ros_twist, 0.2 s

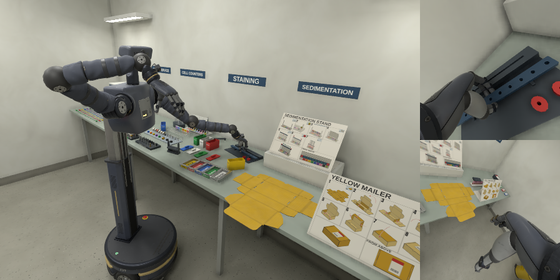R 425 -331 533, 0 0 -100, 100 0 0, 96, tips 15 -12 123, 21 106 124, 4 106 125, -13 107 122, -28 104 102. L 663 520 28, 1 0 -100, -67 -75 0, 21, tips 15 -29 124, 24 -65 125, 6 -65 125, -9 -40 61, -21 -40 55. Base. Camera 836 -1223 777, -23 90 -36, 97 26 2

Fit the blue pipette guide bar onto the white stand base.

right_twist: {linear: {x: 0.000, y: 0.000, z: 0.000}, angular: {x: 0.00, y: 0.00, z: 0.00}}
right_gripper: {position: 0.096}
right_thumb: {thumb_x: 0.000, thumb_y: 0.000, thumb_z: 0.000}
right_index: {index_x: 0.000, index_y: 0.000, index_z: 0.000}
right_middle: {middle_x: 0.000, middle_y: 0.000, middle_z: 0.000}
right_ring: {ring_x: 0.000, ring_y: 0.000, ring_z: 0.000}
right_little: {little_x: 0.000, little_y: 0.000, little_z: 0.000}
left_twist: {linear: {x: 0.001, y: 0.000, z: 0.043}, angular: {x: 0.00, y: 0.00, z: 0.00}}
left_gripper: {position: 0.006}
left_thumb: {thumb_x: 0.000, thumb_y: 0.000, thumb_z: 0.000}
left_index: {index_x: 0.000, index_y: 0.000, index_z: 0.000}
left_middle: {middle_x: 0.000, middle_y: 0.000, middle_z: 0.000}
left_ring: {ring_x: 0.000, ring_y: 0.000, ring_z: -0.006}
left_little: {little_x: -0.001, little_y: -0.005, little_z: -0.006}
cmd_vel: {linear: {x: 0.000, y: 0.000}, angular: {z: 0.00}}
